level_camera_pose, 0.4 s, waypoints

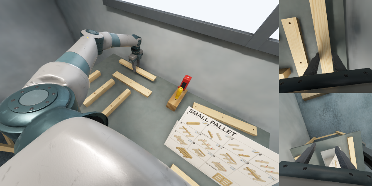R 654 450 -108, 0 100 0, -88 0 -48, 76. L -30 661 751, 0 100 0, 61 0 79, 45. Base. Head 37 54. Camera 729, 0 81 59, 100 0 0
R664613223500600500412500452076 L493665438500600500561500579045 B500500500 E500500

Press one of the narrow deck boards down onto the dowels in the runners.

R663612223 L465657415501600500563500578034
